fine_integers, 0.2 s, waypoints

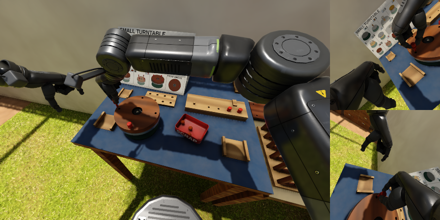R 460 236 152, 0 0 -100, 57 82 0, 3, tips 15 34 124, 16 58 125, 6 45 62, -10 42 56, -22 41 51. L 442 398 152, 0 0 -100, -96 30 0, 56, tips 15 2 124, 15 -95 125, 6 -44 74, -10 -40 66, -21 -39 60. Base. Head 6 40. Camera 155 12 465, 65 7 -76, 10 -100 -1
45958,23642,15164,9459,29916,42,272,1536,3391,12366,1576,5847,12542,640,4481,6232,-1041,4180,5621,-2173,4147,5118,44236,39765,15201,-18627,25289,-11,5631,1453,178,12442,1536,-9541,12548,641,-4365,7399,-966,-3998,6642,-2098,-3934,5985,0,0,0,989,7015

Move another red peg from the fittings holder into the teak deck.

46186,23463,14438,9461,29915,37,0,1917,6583,10832,2272,2538,10739,636,4479,6218,-1065,4207,5595,-2130,4144,5110,44230,39747,15214,-18626,25288,-8,5625,1462,178,12446,1494,-9514,12530,642,-4367,7410,-971,-3988,6636,-2159,-3941,5916,-1,5,0,996,7015
